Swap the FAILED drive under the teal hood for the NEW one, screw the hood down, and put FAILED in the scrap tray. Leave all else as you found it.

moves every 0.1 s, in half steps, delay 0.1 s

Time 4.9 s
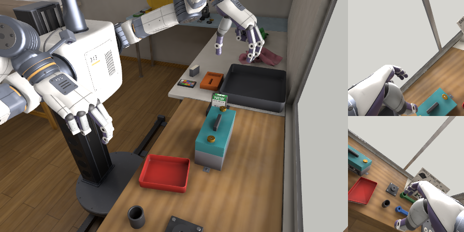C538 R455582346500600500588500453068t515504624i524586626m506589625r490540567l479539560e369574323 L539565400501600500420500560068t515496624i524414626m506412625r490460566l479461559e513554489

R606544560500526500500t500513500i500489500m500488500 L507572545498562501500t500487500i500511500m500512500
R604544561499526498500t500511500m500488500e618420501 L507572545498562501500t500489500i500505500m500512500
R606544560499526498500t500508500i500495500m500495500 L508572544500562500500t500492500i500505500m500505500
R606544560502526499500t500502500i500496500m500496500e631420526 L508572544501562502500t500498500i500504500m500504500e512562556
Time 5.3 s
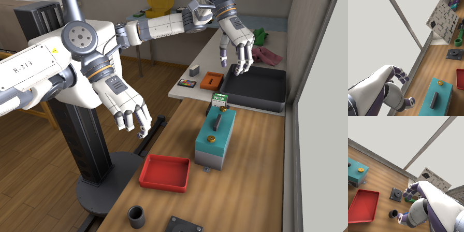C538 R476591358499600500578500438041t515519624i524575626m506574625r490540567l479539560e391557323 L541579409501600500452501588042t515481624i524424626m506426625r490460566l479461559e519569503

R606542560502526499500t500503500 L508572544501562502500t500497500
R603542560500526497500t500507499i499495499m500495499r500500499l500500499 L507570545500564500500t500493499i500504499m500505499r500500499
R603542560499526498500t500501500i500499500m500499500l500499500 L505570544498562501500t500499500i500501500m500501500
R591538551499524498500t500499500 L506562538498554501500t500501500
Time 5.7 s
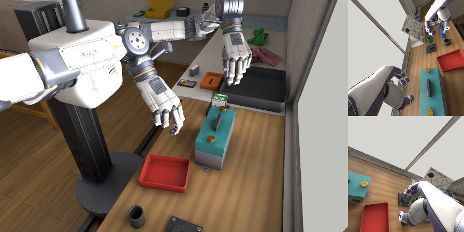C538 R496600370499600500566501425032t515523624i523571625m506571625r490540566l479539559e418544332 L542593418500600500493500600033t515477624i524429625m506429625r490460566l479461559e520581511

R575530543499520498500e600494549 L507552530500544500500
R562526536500516497500i500501500e585526533 L505542526500540500500
R553522530502512499500l500501500e581574511 L502546526500542500500
R533516517502508499500e554574499 L505562534500548500500
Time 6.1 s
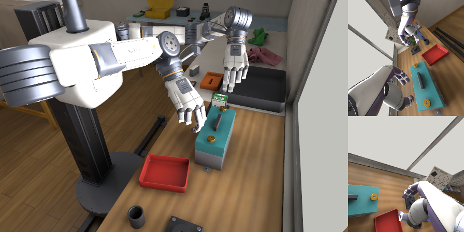C538 R510605378500600500557500418036t515521624i524572626m506572625r490540566l479539560e437549340 L543602423500600499523501597036t515479624i524428626m506428625r490460566l479461559e520588513

Re522542496 L506564531500544500500r500500501
R502500499 L503540520500526500500
hold
R497500500500500500500
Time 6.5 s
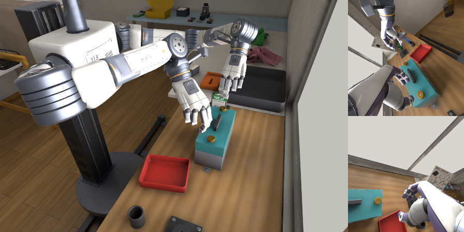C538 R512606378500600500555500417036t515521624i524572626m506572625r490540566l479539560e440554339 L543611428500600499542501591036t515479624i524428626m506428625r490460566l479461559e519592514

hold
hold
hold
hold
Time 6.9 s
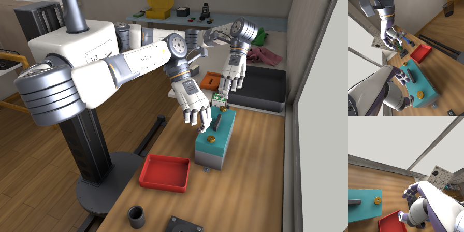C538 R512606378500600500555500417036t515521624i524572626m506572625r490540566l479539560e440554339 L544611428500600499541501591036t515479624i524428626m506428625r490460566l479461559e519592514

R499498498
R500498493502502499500
R499498488500504497500e489492496
R497498482502506496500e484486495
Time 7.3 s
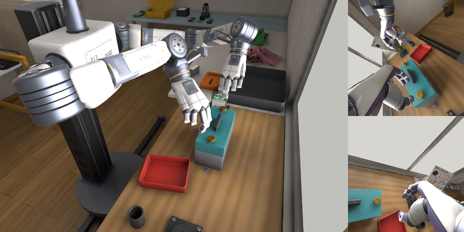C538 R512606377501600501554500416036t515521624i524572626m506572625r490540566l479539560e439554338 L544611428500600499541501591036t515479624i524428626m506428625r490460566l479461559e519592514

R497496477504506495500e477482493
R497494470505508494500e473482491
R493494465507510492500e467478490
R493494460508514491500e460476487
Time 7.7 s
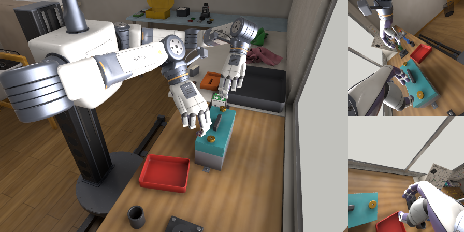C538 R511605372505600504550501413036t515521624i524572626m506572625r490540566l479539560e434550337 L544611428500600499541501591036t515479624i524428626m506428625r490460566l479461559e519592514

R489492456509516488500e455476487
R488492451510516487500e450476487
R485492446513518488500e442474486
R482490443516520485500e436476486
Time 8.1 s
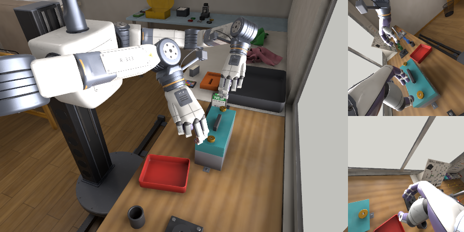C538 R509604363514599510540504408036t515521624i524572626m506572625r490540566l479539560e424545334 L544611428500600499541501591036t515479624i524428626m506428625r490460566l479461559e519592514

R478490441520522483500e431480485
R475490441523524480500e425482487
R473490438526524478500e420484488
R471490439529526475500e418492487
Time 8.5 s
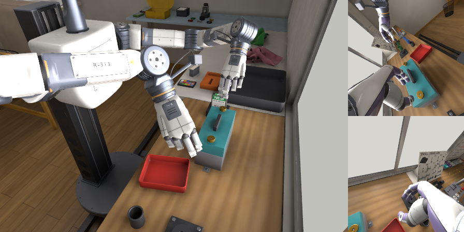C538 R505601350532592523524515404036t515521624i524572626m506572625r490540566l479539560e409542331 L544611428500600499541501591036t515479624i524428626m506428625r490460566l479461559e519592514

R468492441533528475500e416498488
R467494447537528472500e414506490
R467494450541530469500e413514491
R469496456545530466500e412524489
